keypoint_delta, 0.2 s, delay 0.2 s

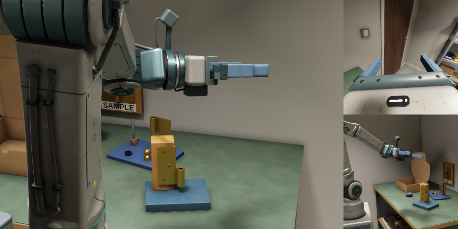R 131 252 825, 97 7 22, 23 -25 -94, 110. Base. Camera 1494, 0 38 93, 100 1 0

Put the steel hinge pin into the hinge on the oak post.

R500499498500501501500501501 B508500514
